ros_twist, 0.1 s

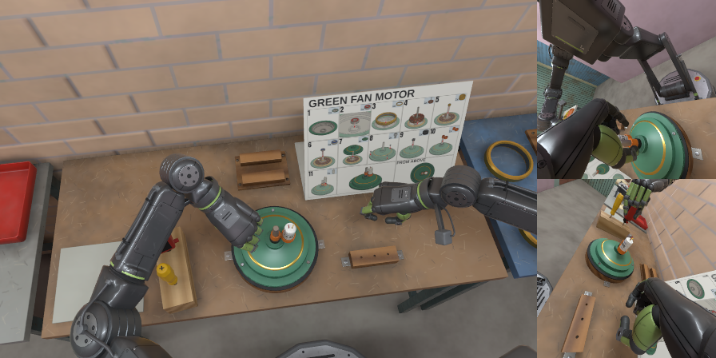R 448 -134 915, -1 0 -100, 35 94 0, 7, tips 18 31 106, 18 63 108, 7 43 74, -9 40 66, -21 39 60. L 427 188 981, 13 -24 -96, 81 58 -4, 23, tips 15 -20 124, 15 -73 125, 6 -44 74, -10 -40 66, -22 -39 59. Base. Camera 139 171 1799, 45 -6 -89, -13 -99 0

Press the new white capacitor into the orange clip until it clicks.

finished: true
